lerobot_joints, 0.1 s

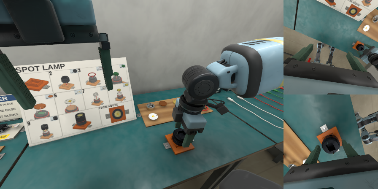R joints 9 125 31 134 113 -68 -7, 388 -287 54, 0 0 -100, -90 44 0, 70. L joints 154 6 -71 80 116 -114 85, 432 -12 289, 0 0 -100, 0 -100 0, 110. Torso joints 256. Base. Camera 238 -42 378, 75 -40 -53, -47 -88 0
{"right_j1.pos": 9.4, "right_j2.pos": 125.3, "right_j3.pos": 30.9, "right_j4.pos": 133.6, "right_j5.pos": 112.8, "right_j6.pos": -68.4, "right_j7.pos": -7.4, "right_grip.pos": 64, "left_j1.pos": 154.3, "left_j2.pos": 6.1, "left_j3.pos": -70.9, "left_j4.pos": 80.1, "left_j5.pos": 116.4, "left_j6.pos": -114.3, "left_j7.pos": 84.6, "left_grip.pos": 100, "t1.pos": 255.8, "forward.pos": 0.0, "left.pos": 0.0, "turn_left.pos": 0.0}

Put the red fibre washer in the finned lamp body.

{"right_j1.pos": 14.1, "right_j2.pos": 123.9, "right_j3.pos": 32.4, "right_j4.pos": 130.4, "right_j5.pos": 118.0, "right_j6.pos": -74.7, "right_j7.pos": -12.2, "right_grip.pos": 64, "left_j1.pos": 154.3, "left_j2.pos": 6.1, "left_j3.pos": -70.9, "left_j4.pos": 80.1, "left_j5.pos": 116.4, "left_j6.pos": -114.3, "left_j7.pos": 84.6, "left_grip.pos": 100, "t1.pos": 255.8, "forward.pos": 0.0, "left.pos": 0.0, "turn_left.pos": 0.0}
